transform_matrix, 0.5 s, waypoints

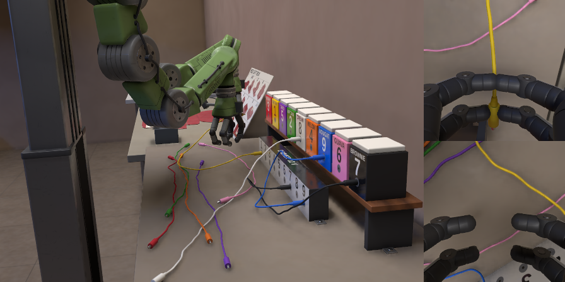R 359 131 93, 0 0 -100, 63 78 0, 32, tips 18 -24 131, 18 24 131, -18 24 131, -18 -24 131. L 430 423 120, 2 0 -100, 2 100 0, 0, tips 18 6 129, 18 -4 130, -18 -11 130, -18 11 131. Base. Camera 137 -1213 447, 12 96 -24, 99 -14 -5
right matrix: -0.776 0.630 0.001 0.359 0.630 0.776 0.004 0.131 0.001 0.004 -1.000 0.093; gripper: 0.032; thumb: 0.018 -0.024 0.131; index: 0.018 0.024 0.131; middle: -0.018 0.024 0.131; ring: -0.018 -0.024 0.131
left matrix: -1.000 0.020 0.018 0.430 0.020 1.000 -0.004 0.423 -0.018 -0.003 -1.000 0.120; gripper: 0.000; thumb: 0.018 0.006 0.129; index: 0.018 -0.004 0.130; middle: -0.018 -0.011 0.130; ring: -0.018 0.011 0.131
base: 0.000 0.000 0.000

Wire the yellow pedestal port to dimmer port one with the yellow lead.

right matrix: -0.431 0.902 0.002 0.335 0.902 0.431 0.002 0.057 0.001 0.003 -1.000 0.093
left matrix: -1.000 0.021 0.017 0.459 0.021 1.000 -0.003 0.295 -0.017 -0.003 -1.000 0.123; thumb: 0.018 -0.013 0.114; index: 0.018 0.024 0.105; middle: -0.018 0.019 0.105; ring: -0.018 -0.018 0.106
